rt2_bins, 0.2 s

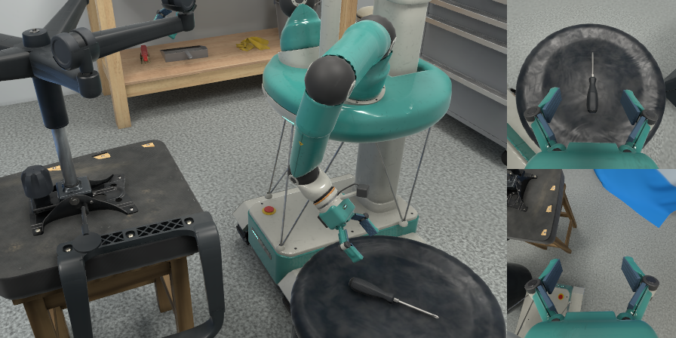R 458 -299 807, 65 12 -75, 19 -98 1, 96. L 196 454 479, -44 60 -67, 80 60 1, 96. Camera 794 1208 1284, -32 -78 -53, -92 39 -1

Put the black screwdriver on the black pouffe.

1 128 128 128 128 128 128 0 128 128 128 128 128 128 0
